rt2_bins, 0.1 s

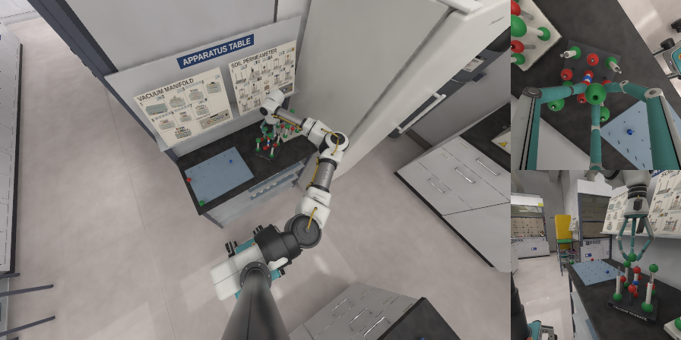R 615 -434 205, 0 1 -100, -39 92 1, 29, tips 0 -22 199, 18 10 199, -18 10 199. Base. Camera 35 -38 1111, 39 -19 -90, -45 -89 0

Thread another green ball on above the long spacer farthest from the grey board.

0 130 113 128 128 128 128 234 128 128 128 128 128 128 128 128 128 128 128 128
